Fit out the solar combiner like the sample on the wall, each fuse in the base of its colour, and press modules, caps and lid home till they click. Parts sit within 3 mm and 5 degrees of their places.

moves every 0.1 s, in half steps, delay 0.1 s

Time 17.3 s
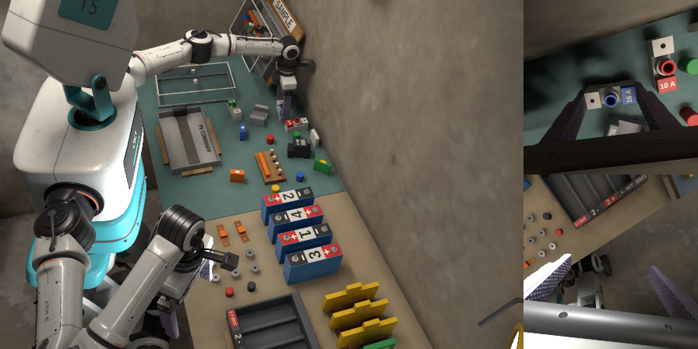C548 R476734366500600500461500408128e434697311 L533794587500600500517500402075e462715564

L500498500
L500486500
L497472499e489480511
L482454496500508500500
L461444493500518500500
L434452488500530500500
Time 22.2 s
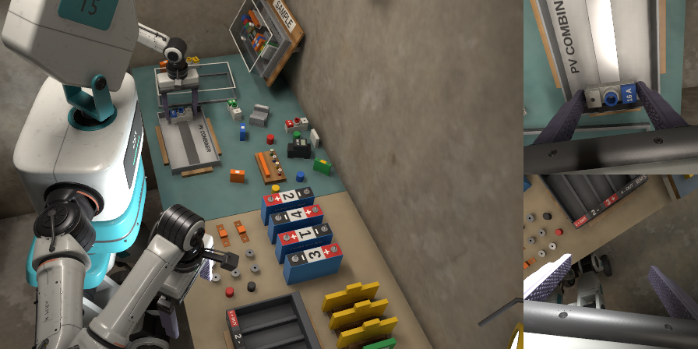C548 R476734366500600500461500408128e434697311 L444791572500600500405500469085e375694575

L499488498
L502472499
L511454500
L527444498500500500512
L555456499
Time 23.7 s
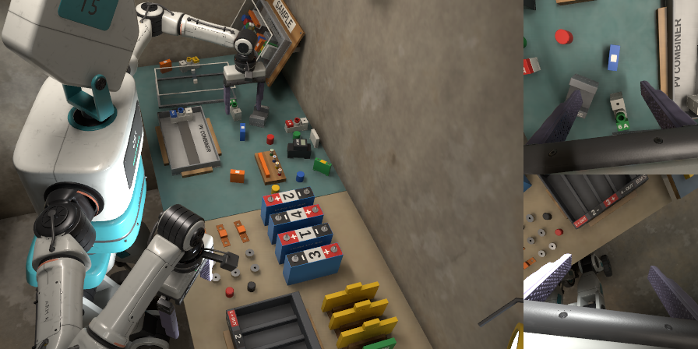C548 R476734366500600500461500408128e434697311 L507780569499600499404499472097e430706582

L610502497
L608506498
L608504498501502497500
L604504498
L594504499
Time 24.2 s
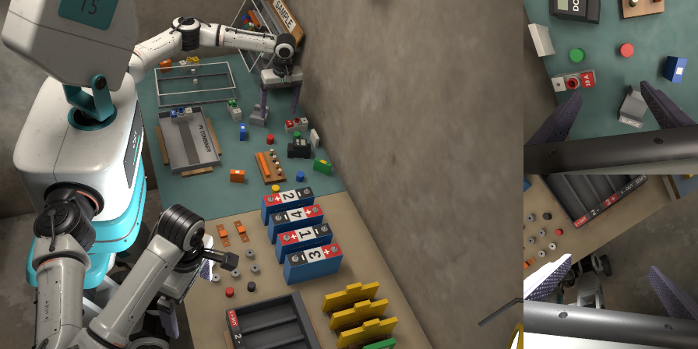C548 R476734366500600500461500408128e434697311 L536781568499600499404499472097e459710568

L569502502
L542500504
L518500504
hold
hold
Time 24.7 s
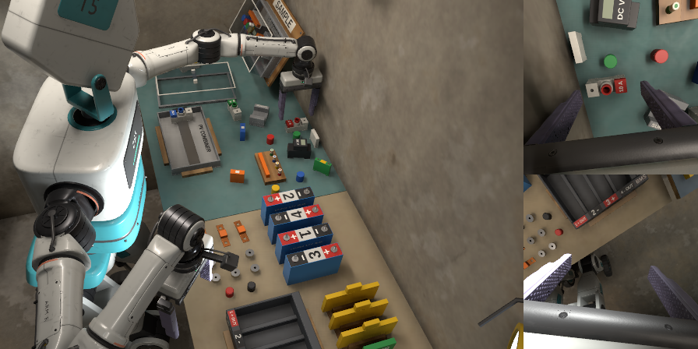C548 R476734366500600500461500408128e434697311 L543782568500600499404500472097e469710559

hold
hold
hold
L501502502
hold
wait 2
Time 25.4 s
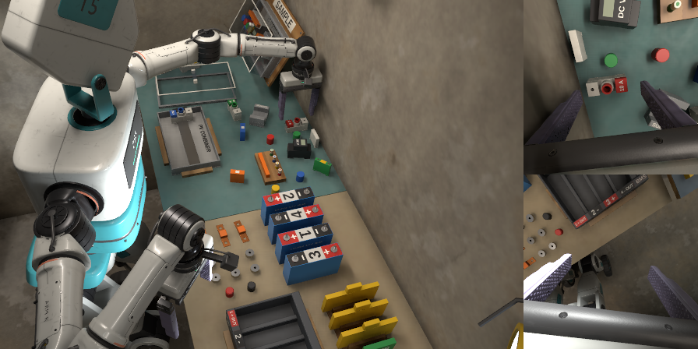C548 R476734366500600500461500408128e434697311 L543782568500600500404500472097e469710559

L498524501500502500500
L498548501
L500552500
L500544500
L500530500e502508495
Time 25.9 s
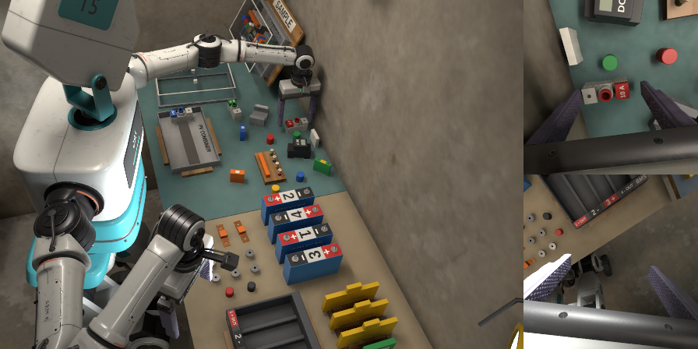C548 R476734366500600500461500408128e434697311 L543792568500600500404500473097e470715557

L500516500e506500498
L502506499
L500502500
hold
L500500500500500500469
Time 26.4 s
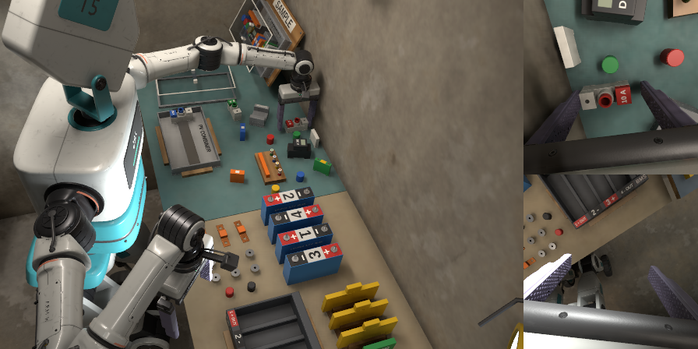C548 R476734366500600500461500408128e434697311 L543794568500600500404500473097e470715557

L500500500
hold
hold
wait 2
L500498500
L500486500
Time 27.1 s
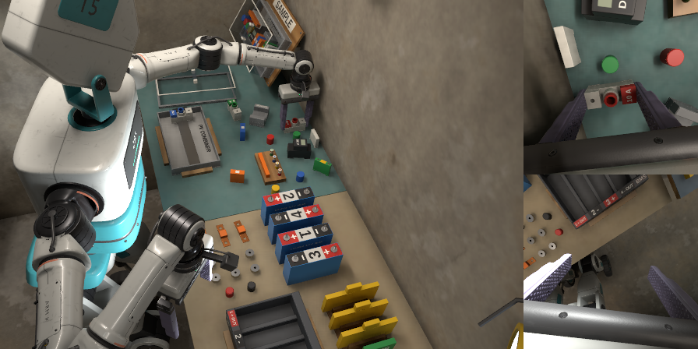C548 R476734366500600500461500408128e434697311 L543794568500600500404500473075e470715557

L496472500
L480458499
L459450498
L431456498
L407470496498498501500
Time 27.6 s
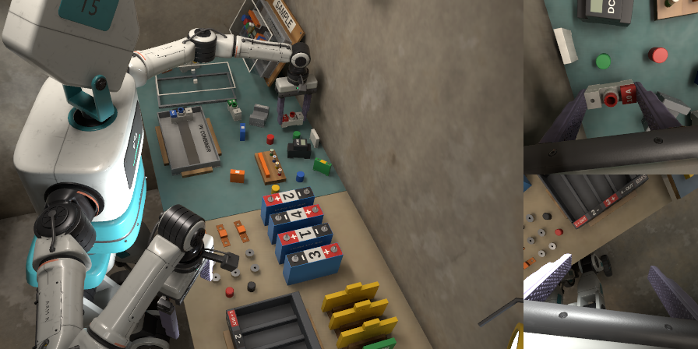C548 R476734366500600500461500408128e434697311 L537785568501600501404501473075e459710568

L395482494
L391488494499498503500
L391490494
L392492496
L390494496
